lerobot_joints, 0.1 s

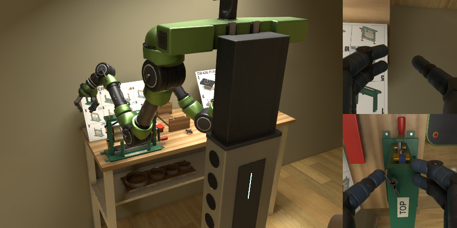R joints -38 28 113 -20 -107 -159, 502 70 235, -4 0 -100, -100 -9 4, 33, tips 0 -27 146, 12 22 146, -12 23 147. L joints 10 26 110 -43 -102 -117, 609 401 231, 32 11 -94, 0 99 12, 30, tips 0 24 146, 12 -23 147, -12 -23 147. Torso joints 611. Base. Camera -869 689 840, 81 -43 -40, -46 -89 1
{"right_j1.pos": -38.4, "right_j2.pos": 28.2, "right_j3.pos": 112.7, "right_j4.pos": -20.4, "right_j5.pos": -106.9, "right_j6.pos": -158.6, "right_grip.pos": 26, "right_thumb_x.pos": 0.0, "right_thumb_y.pos": -27.2, "right_thumb_z.pos": 146.0, "right_index_x.pos": 11.5, "right_index_y.pos": 22.4, "right_index_z.pos": 146.3, "right_middle_x.pos": -11.5, "right_middle_y.pos": 23.1, "right_middle_z.pos": 146.7, "left_j1.pos": 10.4, "left_j2.pos": 26.0, "left_j3.pos": 110.4, "left_j4.pos": -43.2, "left_j5.pos": -102.2, "left_j6.pos": -117.3, "left_grip.pos": 23, "left_thumb_x.pos": 0.0, "left_thumb_y.pos": 23.8, "left_thumb_z.pos": 145.7, "left_index_x.pos": 11.5, "left_index_y.pos": -22.9, "left_index_z.pos": 146.6, "left_middle_x.pos": -11.5, "left_middle_y.pos": -22.7, "left_middle_z.pos": 146.7, "t1.pos": 611.5, "forward.pos": 0.0, "left.pos": 0.0, "turn_left.pos": 0.0}

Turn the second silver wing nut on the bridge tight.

{"right_j1.pos": -39.4, "right_j2.pos": 26.7, "right_j3.pos": 115.8, "right_j4.pos": -21.2, "right_j5.pos": -108.5, "right_j6.pos": -158.5, "right_grip.pos": 23, "right_thumb_x.pos": 0.0, "right_thumb_y.pos": -23.9, "right_thumb_z.pos": 145.1, "right_index_x.pos": 11.5, "right_index_y.pos": 22.2, "right_index_z.pos": 146.2, "right_middle_x.pos": -11.5, "right_middle_y.pos": 22.9, "right_middle_z.pos": 146.0, "left_j1.pos": 10.4, "left_j2.pos": 26.0, "left_j3.pos": 110.5, "left_j4.pos": -43.2, "left_j5.pos": -102.2, "left_j6.pos": -117.3, "left_grip.pos": 23, "left_thumb_x.pos": 0.0, "left_thumb_y.pos": 23.8, "left_thumb_z.pos": 145.8, "left_index_x.pos": 11.5, "left_index_y.pos": -23.3, "left_index_z.pos": 146.5, "left_middle_x.pos": -11.5, "left_middle_y.pos": -22.3, "left_middle_z.pos": 146.6, "t1.pos": 611.5, "forward.pos": 0.0, "left.pos": 0.3, "turn_left.pos": 0.0}
